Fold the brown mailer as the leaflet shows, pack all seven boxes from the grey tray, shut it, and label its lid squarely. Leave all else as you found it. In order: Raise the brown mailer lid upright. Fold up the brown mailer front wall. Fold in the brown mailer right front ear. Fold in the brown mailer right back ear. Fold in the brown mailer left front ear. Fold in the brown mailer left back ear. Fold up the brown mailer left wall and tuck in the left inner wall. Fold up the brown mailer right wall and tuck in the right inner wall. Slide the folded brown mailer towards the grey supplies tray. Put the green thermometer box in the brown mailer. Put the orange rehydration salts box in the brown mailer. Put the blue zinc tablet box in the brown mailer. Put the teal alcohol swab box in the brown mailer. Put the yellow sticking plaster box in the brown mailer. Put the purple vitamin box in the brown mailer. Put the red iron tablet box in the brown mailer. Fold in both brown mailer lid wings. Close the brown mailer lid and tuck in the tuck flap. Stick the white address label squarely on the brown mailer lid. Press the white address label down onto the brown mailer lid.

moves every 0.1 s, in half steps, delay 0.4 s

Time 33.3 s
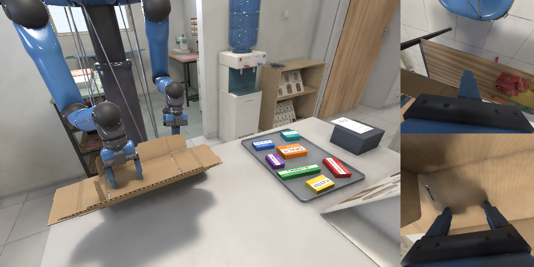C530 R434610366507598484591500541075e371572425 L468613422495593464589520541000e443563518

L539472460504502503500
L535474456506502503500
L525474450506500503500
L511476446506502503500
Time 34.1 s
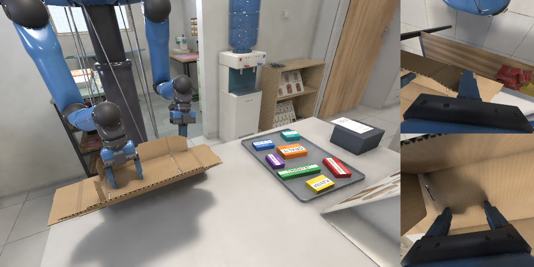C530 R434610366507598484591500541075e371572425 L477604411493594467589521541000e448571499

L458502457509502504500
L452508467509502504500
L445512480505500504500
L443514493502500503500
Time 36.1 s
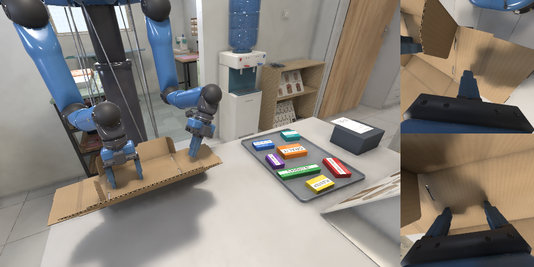C530 R434610366507598484591500541075e371572425 L491605388458581460575556534000e467572468

L520508420506508506500
L496508438510514513500
L468508458517522523500
L456502486517524523500
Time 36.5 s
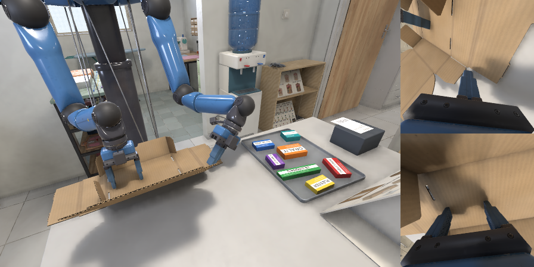C530 R434610366507598484591500541075e371572425 L505606373446573459567567531000e483566452

L466492521510512506500
L478486547503500489500
L479482553502494478500
L476484548501492472500
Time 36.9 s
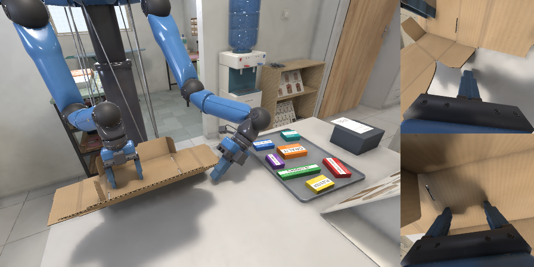C530 R434610366507598484591500541075e371572425 L502607361432568474562573529000e492556437

L470488540500490463500
L462490535502490458500
L455492525502490458500
L450498517500490459500
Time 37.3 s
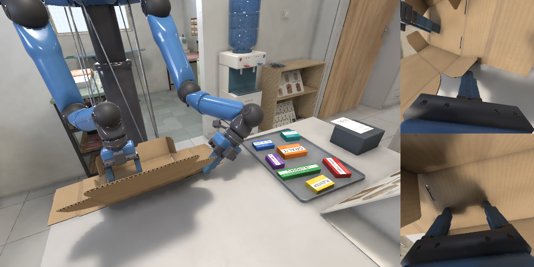C530 R434610366507598484591500541075e371572425 L496603371439575476569566530000e481565449

L449502510501490461500
L446504502500490468500
L444506490500494484500
L445508476
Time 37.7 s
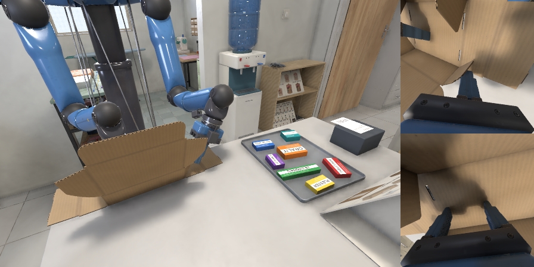C530 R434610366507598484591500541075e371572425 L488600378467590472583542536000e467571461

L454512462
L462514452
L473520447
L483522452
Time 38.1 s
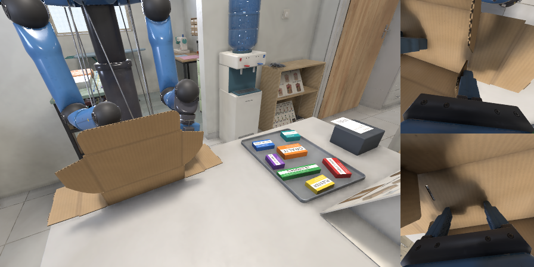C530 R434610366507598484591500541075e371572425 L476601378486595471587526541000e461573466

L494512473
L512494500
L542470530498500501500
L572460547497500502500
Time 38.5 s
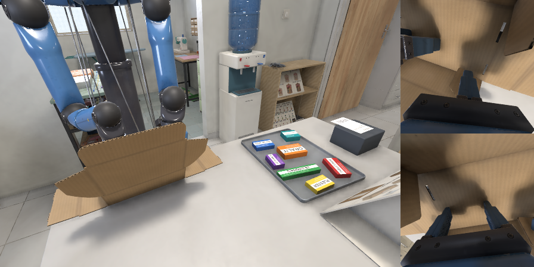C530 R434610366507598484591500541075e371572425 L468604368486595471587526541000e461571459

L595476543493500504500
L590494530491498505500
L551502513
hold
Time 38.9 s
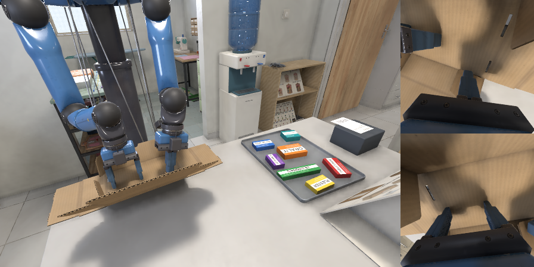C530 R434610366507598484591500541075e371572425 L473601370485594470587527541000e463572461

L501502497
hold
hold
hold
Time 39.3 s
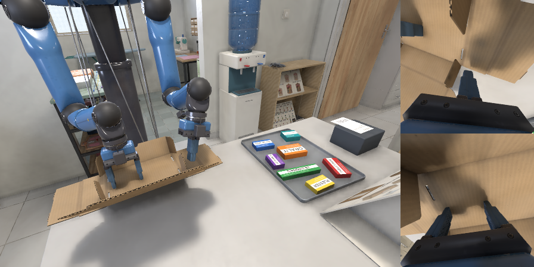C530 R434610366507598484591500541075e371572425 L487598376483592465586531540000e465572464

L504504495
hold
L504502495
hold
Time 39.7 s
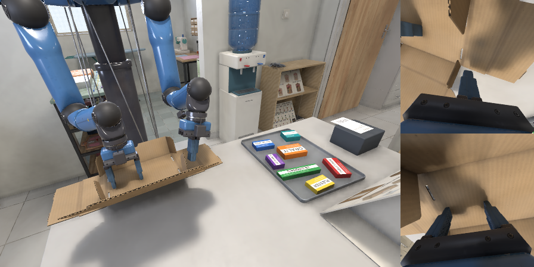C530 R434610366507598484591500541075e371572425 L487598376483592465586531540000e465572464

hold
hold
L501500497
Re494494506 L501496497e500494500
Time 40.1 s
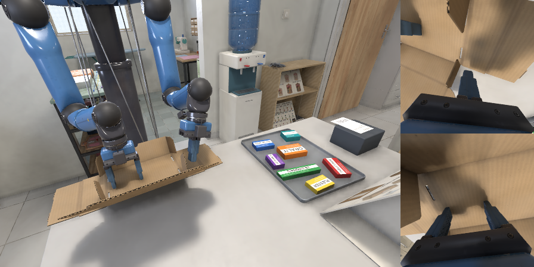C530 R434610366507598484591500541075e371572425 L488599376483592465586531540000e465572463

Re492488507 L501488497e500486500
Re492480507 L501482497e500478500
R500524500e492476507 L502478499e500474500
Re490472508 L503472498e500470500
Re492468507 L503468496e500466500
Re492464507 L502466495e500462500
